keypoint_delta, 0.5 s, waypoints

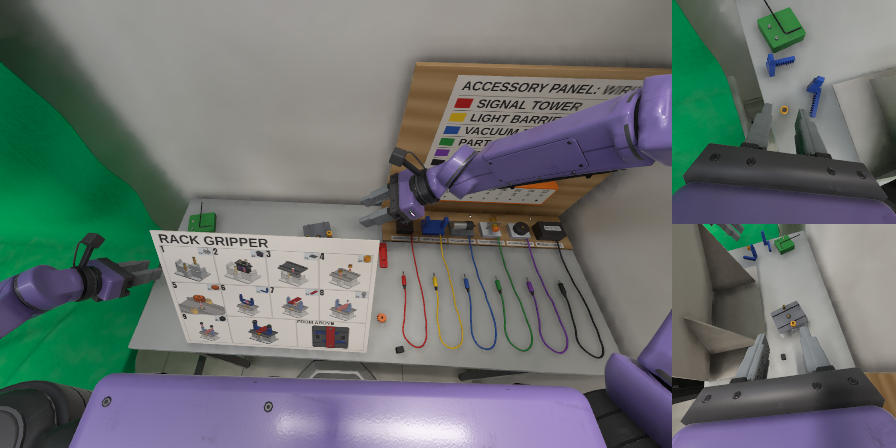R 70 490 346, -73 68 8, 11 -1 99, 44. L -463 625 263, 29 80 53, 88 0 -48, 34. Base. Head 1 58. Camera 1538, 0 84 54, 100 0 0

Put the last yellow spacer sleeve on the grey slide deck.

R565566432528499437481499433 L487495517512508464525509483 B500500500
